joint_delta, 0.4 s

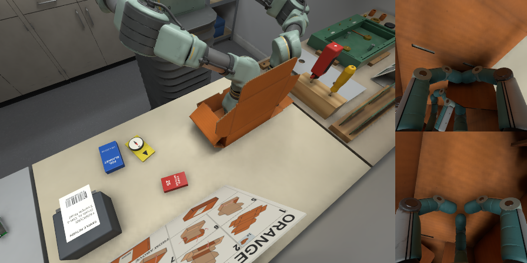R joints 97 8 -122 82 -98 71 -126, 523 -19 -4, 1 0 -100, 100 -9 1, 15, tips 0 -16 126, 13 7 127, -13 7 126. L joints 70 29 -75 92 -136 98 87, 549 92 17, 12 -22 -97, 55 82 -11, 1, tips 0 8 129, 6 -2 129, -9 -7 131. Torso joints 356. Base. Camera 807 -365 578, -46 30 -84, 55 84 1

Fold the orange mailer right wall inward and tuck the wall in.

R486496495487500497493514t500494506i506504506m494504505 L468488496468493472500503t500487492i483508485m521514481 T499 B500500500
